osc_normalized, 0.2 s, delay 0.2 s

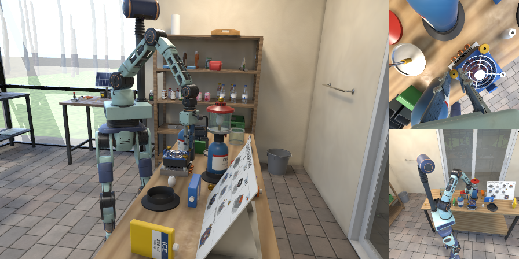R 464 272 123, 0 0 -100, 55 -84 0, 24. Base. Camera 1715 -202 573, -90 36 -26, 37 93 3

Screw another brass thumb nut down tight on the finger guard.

[0.000, 0.000, 0.000, 0.006, -0.011, -0.624, 0.80, 0.000, 0.000, 0.000]
